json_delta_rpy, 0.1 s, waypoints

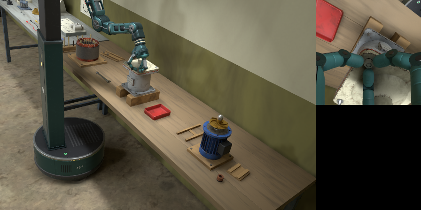R 284 -455 225, 0 0 -100, -18 98 0, 17, tips 0 -17 136, 15 8 136, -15 8 137. Base. Camera -478 -1921 986, 46 73 -51, 88 -46 13

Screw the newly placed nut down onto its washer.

{"arm": {"position": {"x": 0.9, "y": 0.5, "z": -0.8}, "rotation": {"roll": 0.0, "pitch": 0.0, "yaw": -0.2}, "grip": 0.06, "thumb": {"thumb_x": 0.0, "thumb_y": 5.0, "thumb_z": 0.0}, "index": {"index_x": -4.0, "index_y": -2.0, "index_z": 0.0}, "middle": {"middle_x": 4.5, "middle_y": -2.5, "middle_z": 0.0}}}
